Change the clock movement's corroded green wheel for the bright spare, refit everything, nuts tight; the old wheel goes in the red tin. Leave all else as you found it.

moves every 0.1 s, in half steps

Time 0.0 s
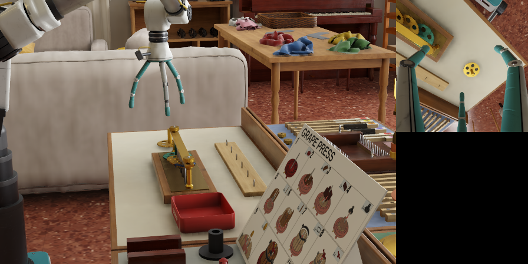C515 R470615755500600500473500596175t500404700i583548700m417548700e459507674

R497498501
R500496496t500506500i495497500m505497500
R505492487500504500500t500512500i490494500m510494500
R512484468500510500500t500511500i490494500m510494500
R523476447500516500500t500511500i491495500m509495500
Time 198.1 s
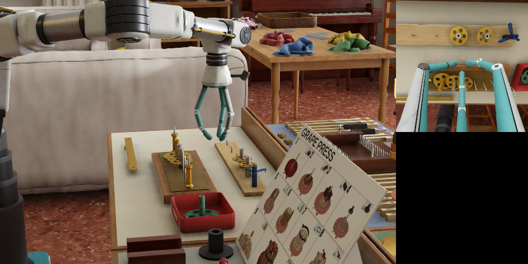C515 R515625701499600500464499407026t500481699i517509700m483509700e459535631

R615508536
R594512530
R563518520
R534522511
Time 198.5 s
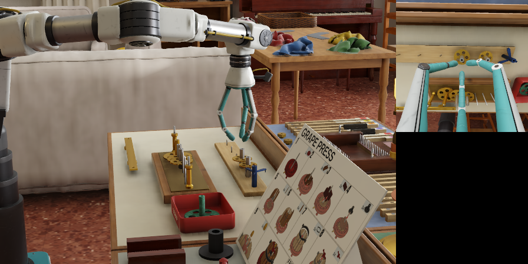C515 R529628705499600500464500407026t500481699i517509700m483509700e464539645

R515518506
R504512501
R499504502
hold
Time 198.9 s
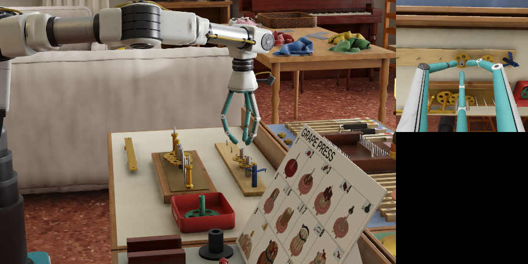C515 R531630705500600500464500407026t500481699i517509700m483509700e465540646

hold
hold
R497510501
R497522501
R497534501
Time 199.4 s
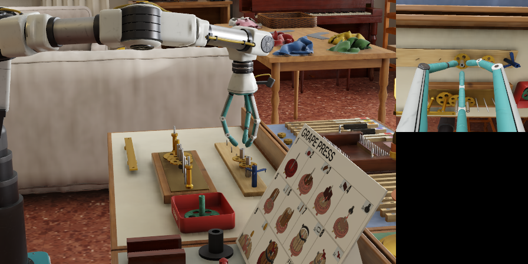C515 R531632705500600500464500407026t500481699i517509700m483509700e465541646

R497538501
R497530501
R497520501
R497510501
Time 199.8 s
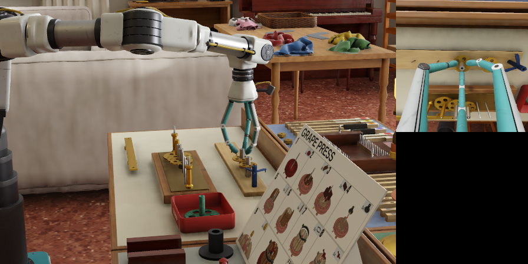C515 R531637705500600500464500407026t500481699i517509700m483509700e466544647

hold
hold
Rt500503500i497499500m504498500
Rt500505500i495498500m506497500
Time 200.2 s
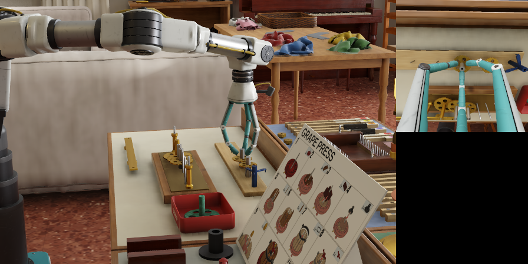C515 R531638705500600500464500407022t500483699i515509700m486508700e466544647

Rt500505500i495498500
Rt500505500i495497500m506497499
Rt500505500i495497500m506497499
Rt500505500i495497500m501499500
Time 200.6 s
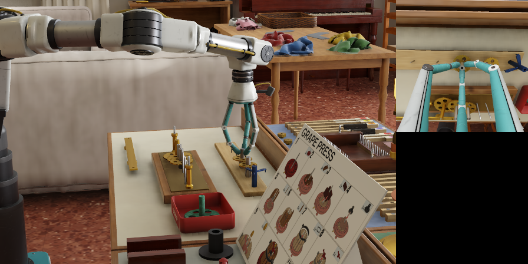C515 R531638705500600500464500407011t500488700i511506700m490506700e466544647

Rt500502499i496498498m504498498
Rt500506498i491495496m510494496
Rt500504498i494496497m508495497
hold
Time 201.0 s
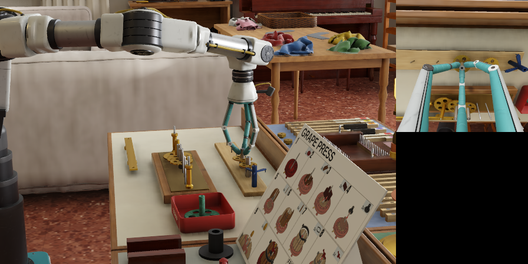C515 R531638705500600500464500407010t500489699i510506700m491505700e466544647

hold
R497486501m506496498
R497474501
R497458501
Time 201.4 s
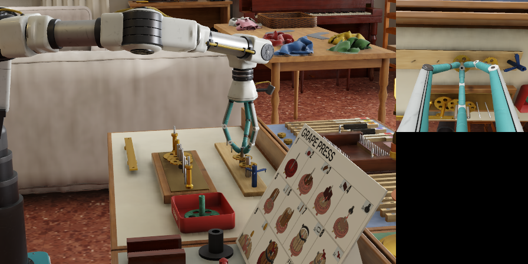C515 R531636705500600500464500407010t500489699i510506700m490505700e465544647

R497450501
R496444500
R492442499t500505498i493496497m508496497
R479434492t500506498i492495497m509496497
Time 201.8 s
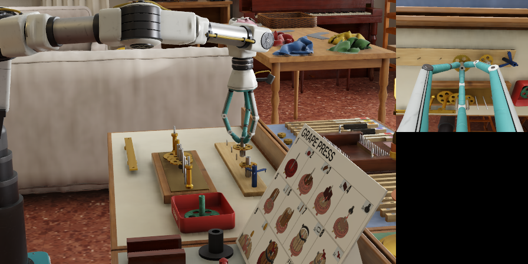C515 R531628705500600500464500407010t500489699i510506700m491505700e465540646

R460426482i491495496m509495496
R430432464e470456428
R400446448t500506498
R379460436i492495497
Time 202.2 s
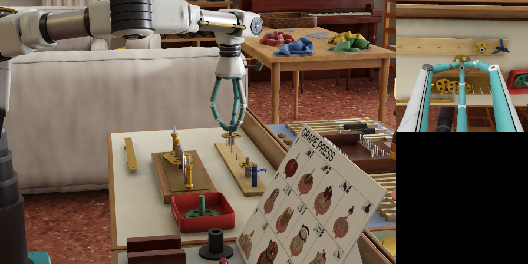C515 R520619699501600500464500407009t500489699i510506699m491505699e461534636

R368468430
R367470429
R368472432
R381480441
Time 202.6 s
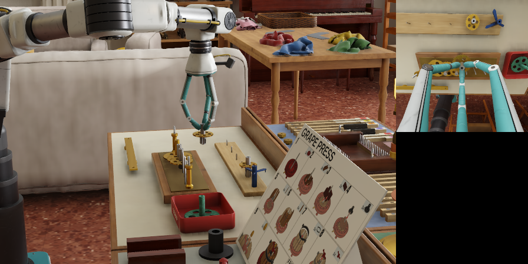C515 R500614688501600500464501407009t500489699i510506699m491505699e450531617

R401490451e446504428
R433506468
R460516482
R479518492
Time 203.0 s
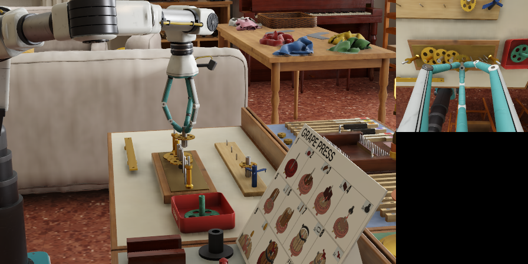C515 R489615683501600500464500407009t500489699i510506699m491505699e443532608

R490514498
R496506500
hold
hold
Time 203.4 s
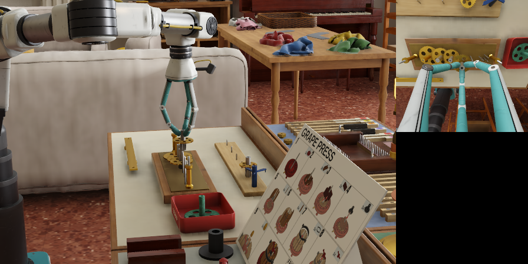C515 R489617683500600500464500407009t500489699i510506699m491505699e443533607

hold
R497498501
R496498500
R496502500
R496506500
R497508501
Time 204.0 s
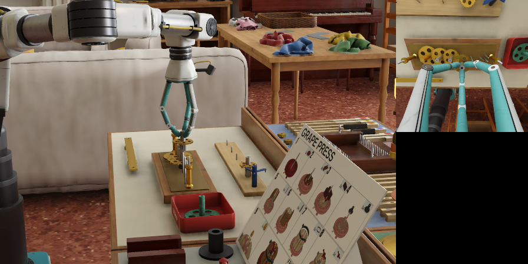C515 R488618683500600500464500407009t500489699i510506699m491505699e443533607

R497510501
R497508501
R497506501
hold
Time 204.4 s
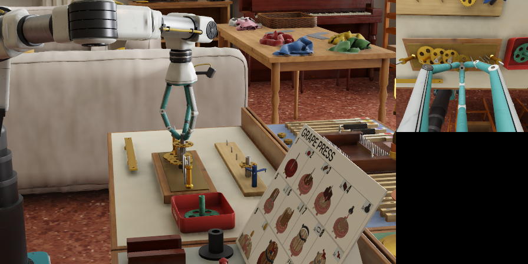C515 R488620683500600500464500407009t500489699i510506699m491505699e443534607

R497500501
hold
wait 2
R497504503
R495514502
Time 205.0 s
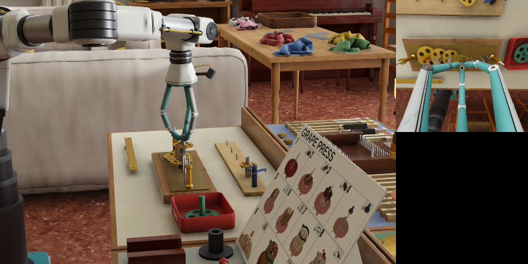C515 R488621683500600500464500407009t500489699i510506699m491505699e443534607

R495528502
R495540502
R497546501
R497548501
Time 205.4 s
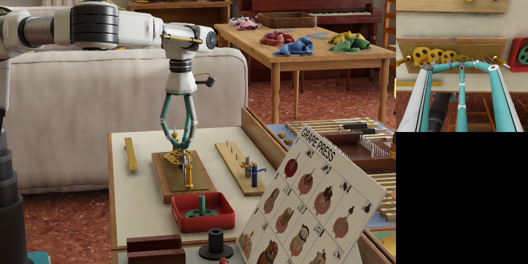C515 R488627683500600500464500407009t500489699i510506699m491505699e444536608

R497542501
R497534501
R497522501
R497514501t500505499i494496498m506496498
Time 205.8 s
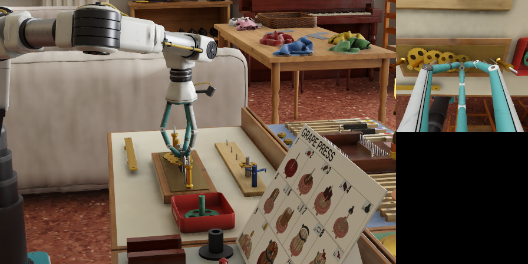C515 R488633683500600500464500407009t500489699i510506699m491505699e445538608

Rt500502499i498499499m502499499
Rt500499500i501500500m499500500
Ri501501500m499501500
Rt500498500i501501500m499501500
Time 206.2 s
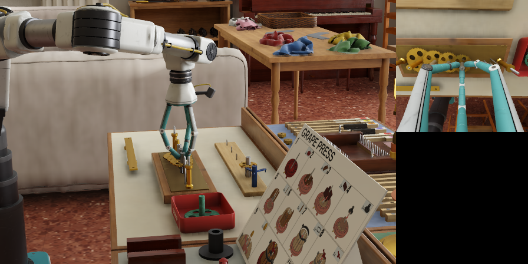C515 R488633683500600500464500407013t500487699i511507700m489506700e445539608

Rt500497500i502501500m498501500
Rt500494500i505503500m495503500
Rm495503500
Rm496502500
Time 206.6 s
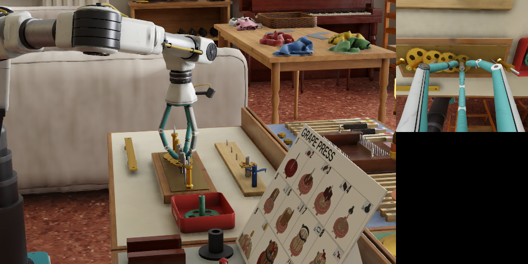C515 R488634683500600500464500407024t500481699i516509700m484509700e445539608

hold
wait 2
R497488501
R497476501
R497458501e496486499
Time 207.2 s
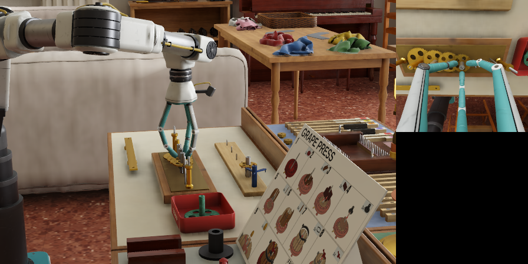C515 R488632683500600500464500407025t500481699i516510700m483510700e444539608

R501446503e497480501
R518448503
R541456505
R575474505
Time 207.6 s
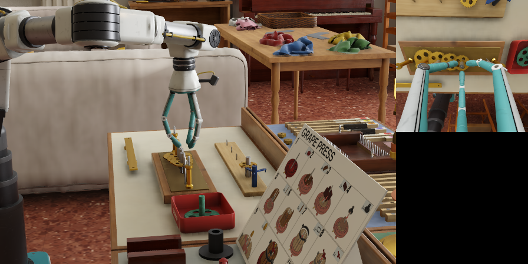C515 R492624683500600500464500407025t500481699i516510700m483510700e445535609

R602490507
R623502509
R635506512e552504576
R639506511e555508586
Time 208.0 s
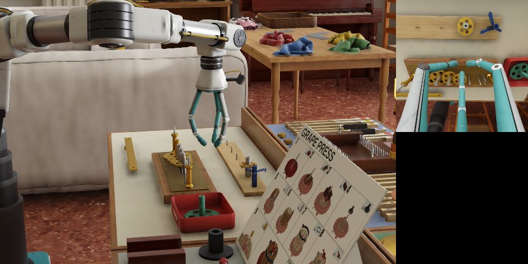C515 R511625684499600500464500407025t500481699i516510700m483510700e451536618

R638506510
R620508510
R600512509
R566518506499500497500
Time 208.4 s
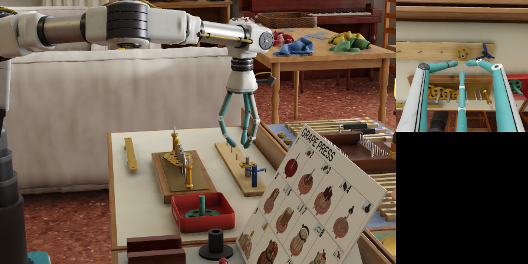C515 R530627685499600500464500407025t500481699i516510700m483510700e459538631

R537522504
R516518502
R504512500
hold
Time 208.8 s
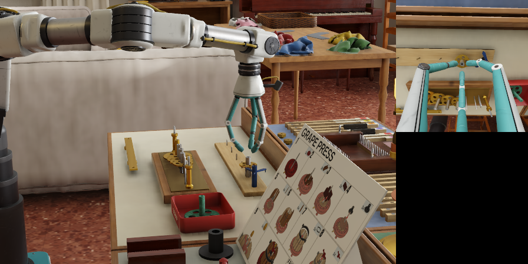C515 R534630685500600500464499407025t500481699i516510700m483510700e461540635

hold
R497498501
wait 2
R497510501
R496522500
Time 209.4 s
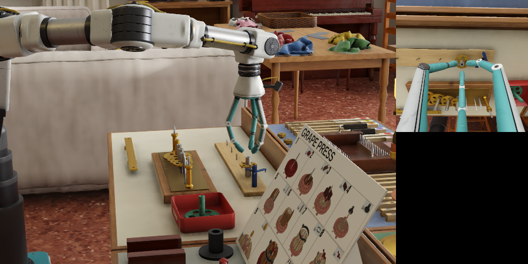C515 R534630685500600500464500407025t500481699i516510700m483510700e461541635

R496534500
R497536501
R497530501
R497520501
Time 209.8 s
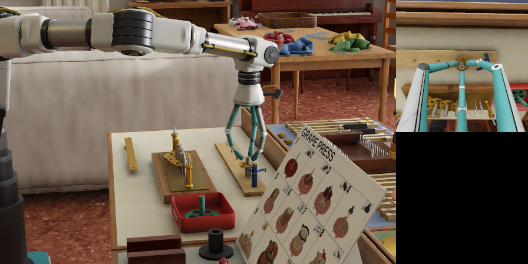C515 R534636685500600500464499407025t500481699i516510700m483510700e462543636

R497510501
hold
hold
Rt500502500i497498500m503498500
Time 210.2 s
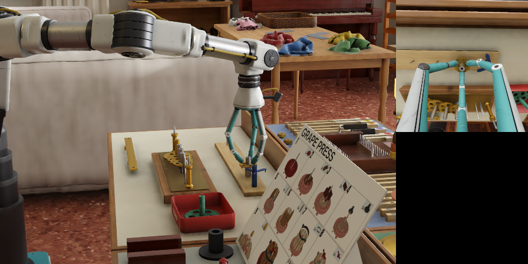C515 R534638685500600500464500407025t500481699i516510700m483510700e462544636

Rt500504500i495497500m505497500
Rt500504500i495497500m505497500
Rt500504500i495497500m505497500
Rt500504500i495497500m505497500
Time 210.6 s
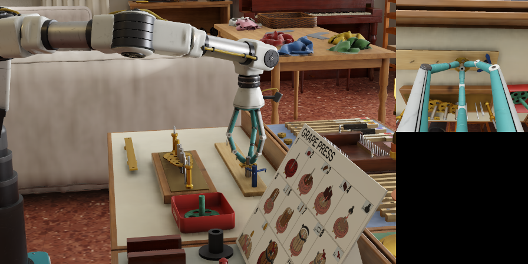C515 R534638685500600500464500407014t500486699i511506700m489507700e462544636

Rt500504501i495497500m501499500
Rt500504500i499500499
Rt500503498i494497497m507496497
Rt500503498i492495497m511494496
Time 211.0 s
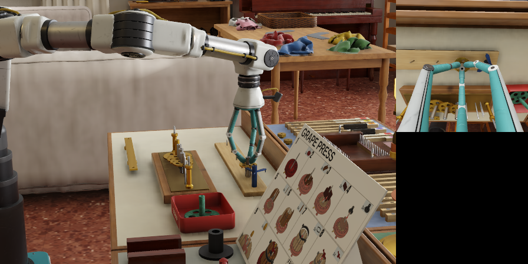C515 R534638685500600500464500407011t500489700i509506700m489506700e462544636

Ri492495497
Rt500504499m508496497
R497496501
Rm508497497
hold
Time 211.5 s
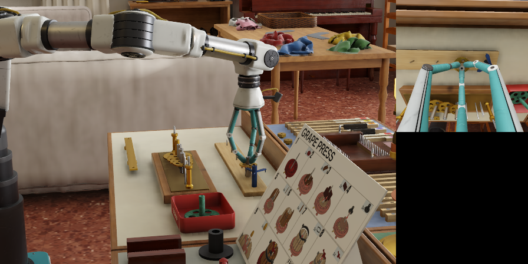C515 R534638685500600500464500407010t500488699i509505700m490505700e462544636

Rm509497497
R497494501t500505498i491496497m509496497
R497486501
R497474501
